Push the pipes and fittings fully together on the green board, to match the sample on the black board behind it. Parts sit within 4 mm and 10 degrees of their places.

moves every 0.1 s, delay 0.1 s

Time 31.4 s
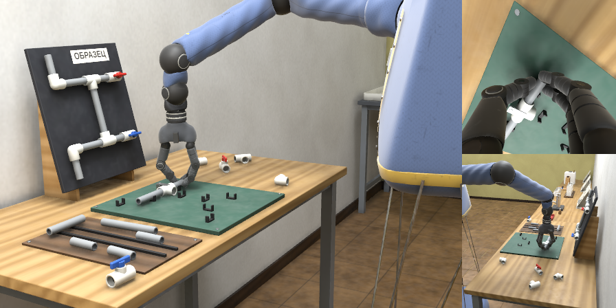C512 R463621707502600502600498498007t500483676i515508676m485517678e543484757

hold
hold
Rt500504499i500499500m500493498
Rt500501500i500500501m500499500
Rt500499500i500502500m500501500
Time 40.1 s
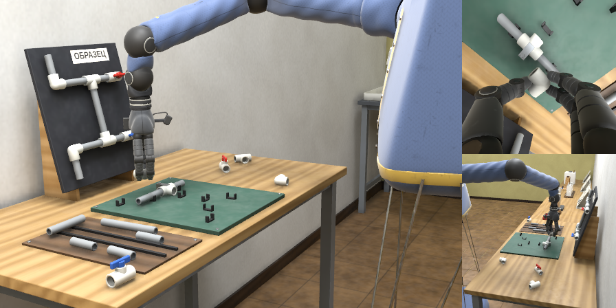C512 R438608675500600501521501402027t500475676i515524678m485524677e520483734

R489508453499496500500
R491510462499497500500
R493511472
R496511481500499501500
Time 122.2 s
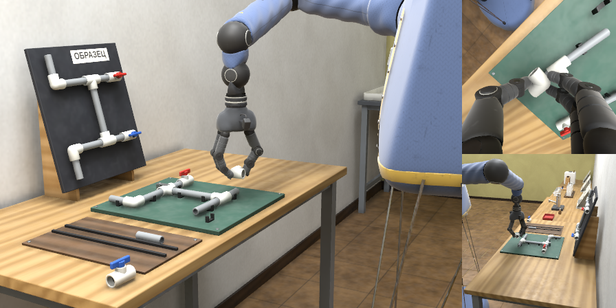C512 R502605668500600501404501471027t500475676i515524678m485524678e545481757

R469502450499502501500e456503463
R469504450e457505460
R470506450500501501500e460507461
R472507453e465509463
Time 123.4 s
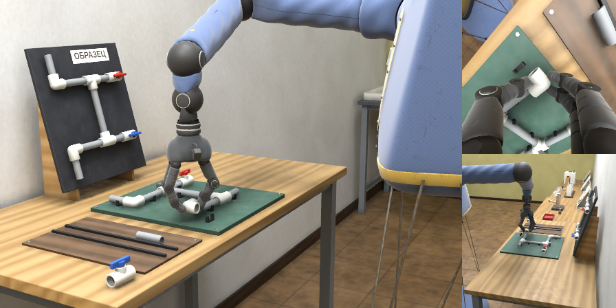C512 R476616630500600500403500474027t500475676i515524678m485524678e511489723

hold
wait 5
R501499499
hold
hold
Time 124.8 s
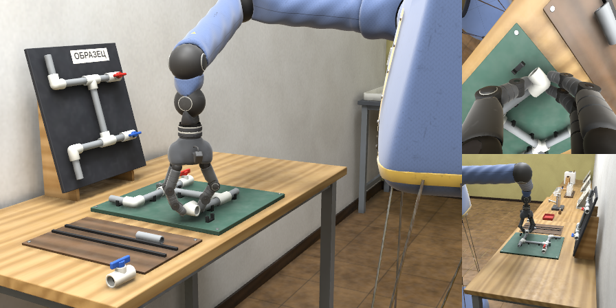C512 R476618631497600500403498475027t500475676i515524678m485524678e511490724

R502505500
R502505500
R501504500
R501503499
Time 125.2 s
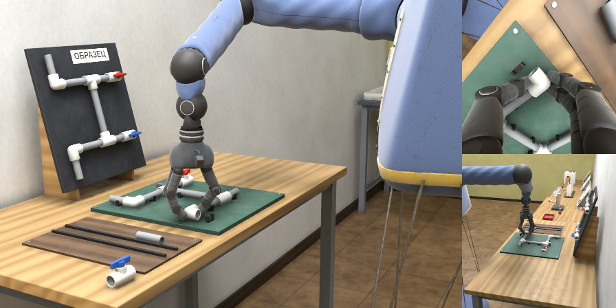C512 R477621631497600500403498475027t500475676i515524678m485524678e511492724

R501502499
R501501500
R502500502
R504499503
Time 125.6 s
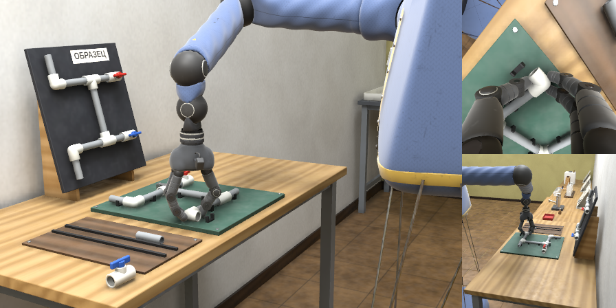C512 R477622632497600500403497475027t500475676i515524678m485524678e511493725

R505499504
R504499504
R504499503
R504499503
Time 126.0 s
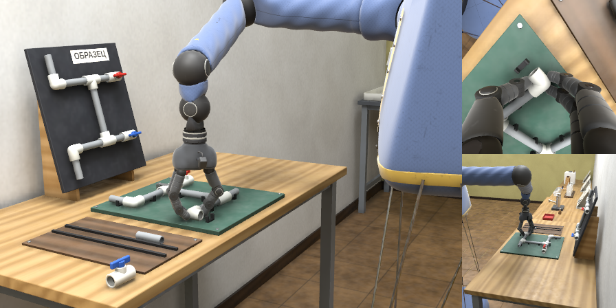C512 R479622634497600500403497475027t500475676i515524678m485524678e513493727

R503499503
hold
R502499500
hold
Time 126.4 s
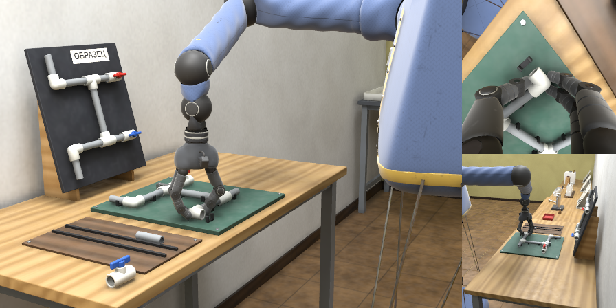C512 R479622635497600500403497475027t500475676i515524678m485524678e513493728

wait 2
Rt500508498i500493498m500493498
Rt500501500i500499500m500499500
Rt500499500i500501500m500501500
Rt500498500i500502500m500502500
R500500499t500497500i500503500m500503500
Rt500494500i500507500m500507500
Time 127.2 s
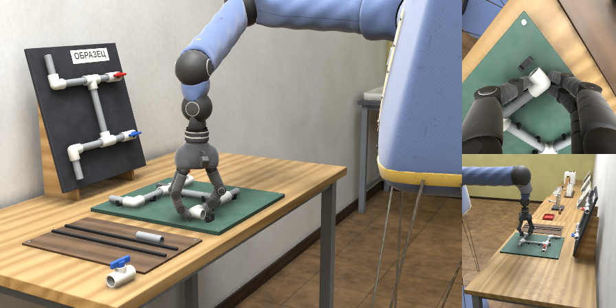C512 R479622635497600500403497475033t500472676i515527678m485527678e513493728

Rt500492500
Rt500492500
Rt500494501
Rt500496501
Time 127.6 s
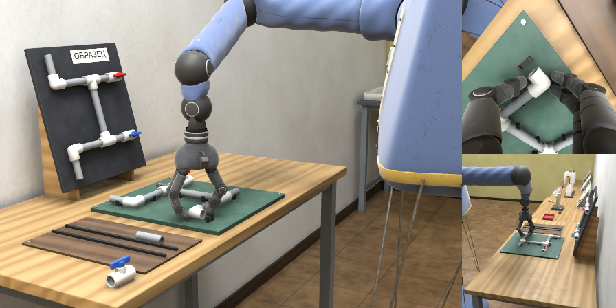C512 R479622635497600500403497475047t500464677i515533678m485533678e513493728

hold
Rt500498500
hold
Rt500499500
hold
R501496499t500501500
R501489499e502492502
R500483495t500503500e500487498
R497478485500498500500
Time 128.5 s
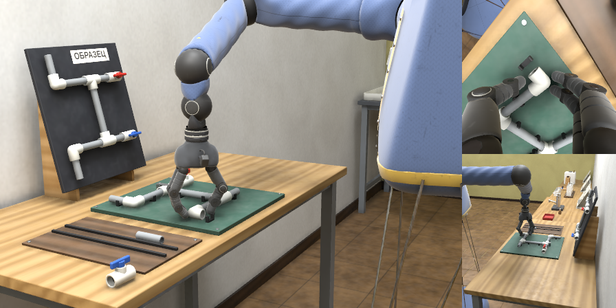C512 R479619635497600500403497475048t500463677i515533678m485533678e513489728

R493479474500493500500t500501500i500499500m500499500
R488482462501484500500t500504499i500495499m500495499
R486486454501476500500t500501500i500498500m500498500e478489460
R486490452500471499500t500501500i500501500m500501500e479489458
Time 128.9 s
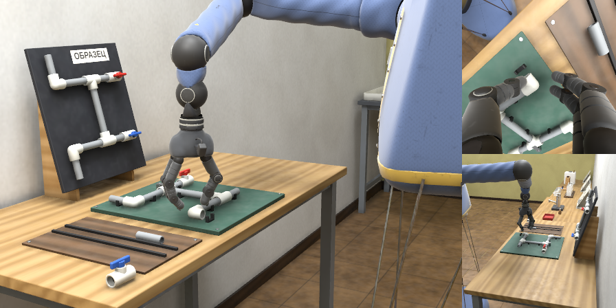C512 R475611622497600500409497458042t500466676i515531678m485531678e506484715

R487492455500469499500i500502500m500502500e482491461
R487494459500468500500e484494462
R488495460500467500500e486493463
R489496461500467500500e488492464
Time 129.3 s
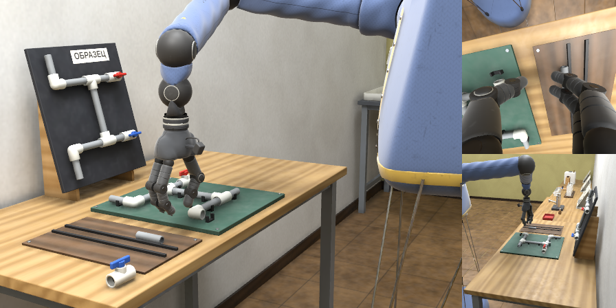C512 R468608603499600500439499421043t500466676i515532678m485532678e498480697

R489497461500466500500e489493463
R488497462500466500500e490493462
R489498463500467500500e491494460
R489499462500467500500e493492462
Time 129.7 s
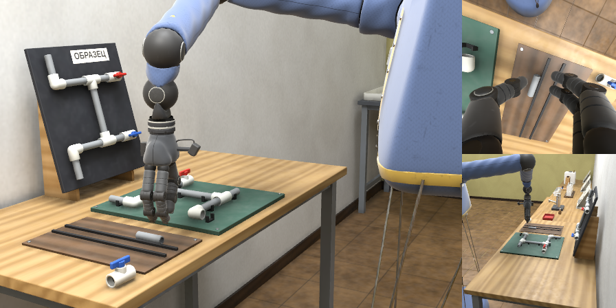C512 R462607587500600499486499401043t500466676i515532678m485532678e493476679

R489499461500466500500
R489498461500467500500
R488500460500467500500
R487501458500467501500e498494452
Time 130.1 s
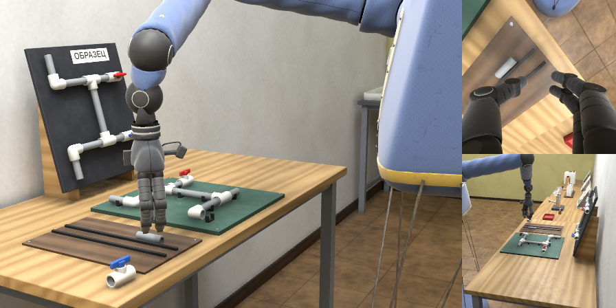C512 R457607570501600500537499407043t500466676i515532678m485532678e490473659

R488502457500470501500e499496451
R488502459500474501500e500500452
R489503463500478501500e502500458
R491504468500483501500
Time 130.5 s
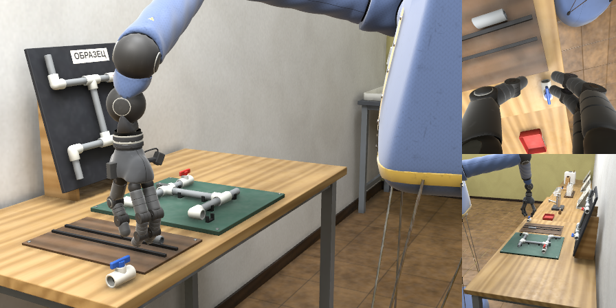C512 R450609552501600500573500432043t500466676i515532678m485532678e490471638

R493505476500489501500
R496505484e498515487
R499505491499499500500e497516497
R499503496e497514502
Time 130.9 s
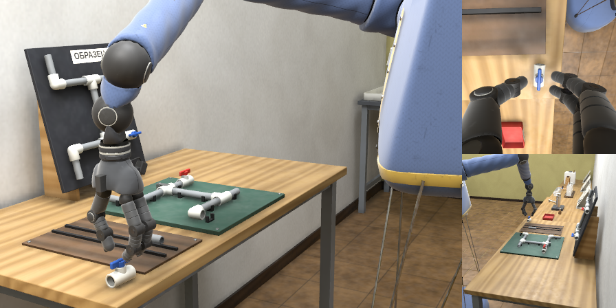C512 R447611543500600501582500443043t500466676i515532678m485532678e490475630

R501501499e497512503
Re498507503
hold
hold
